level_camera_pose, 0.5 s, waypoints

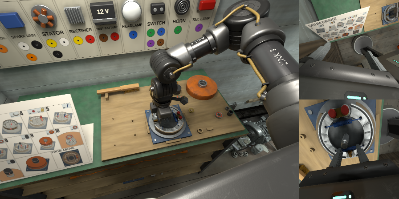R 48 559 351, 0 100 0, 23 0 -97, 43. L -426 134 123, 9 97 20, 96 -4 -26, 110. Base. Head -18 50. Camera 630, 0 77 64, 100 0 0
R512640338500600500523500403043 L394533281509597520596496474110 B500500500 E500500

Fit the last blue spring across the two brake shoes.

R512640338500600500523500403058
